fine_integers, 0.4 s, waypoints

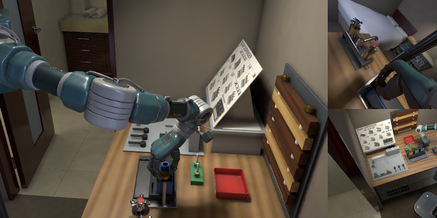R 454 -352 140, 0 0 -100, -100 6 0, 23, tips 15 27 124, 24 66 126, 7 65 125, -10 40 66, -21 39 60. Base. Camera 124 -987 750, 40 79 -47, 90 -44 2
45357,-35169,14038,-21547,22829,13,2312,1495,2722,12414,2394,6591,12568,661,6477,12510,-990,3971,6634,-2148,3862,5988,0,0,0

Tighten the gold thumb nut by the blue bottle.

45368,-35178,14045,-17901,25785,56,410,1696,4620,11808,2256,5615,12249,588,5684,12194,-989,4010,6236,-2048,3862,5689,-2,-2,2
